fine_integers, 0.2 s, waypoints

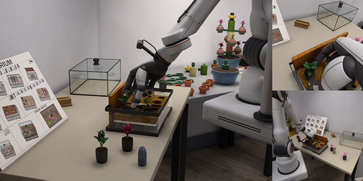R 356 387 97, 6 41 -91, 93 -36 -10, 16, tips 21 36 177, 31 95 179, 8 52 100, -13 48 93, -28 49 85. Base. Camera -567 1185 526, 71 -64 -30, -67 -74 0
35574,38682,9653,-23233,-15517,-4134,1625,2112,3577,17669,3089,9484,17903,762,5180,10018,-1333,4814,9336,-2840,4879,8514,0,0,0

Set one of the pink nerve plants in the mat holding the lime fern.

35542,38617,9710,-23237,-15521,-4124,1649,2056,3532,17664,3039,9607,17854,764,5118,10019,-1369,4814,9233,-2655,4857,8607,8,-7,0
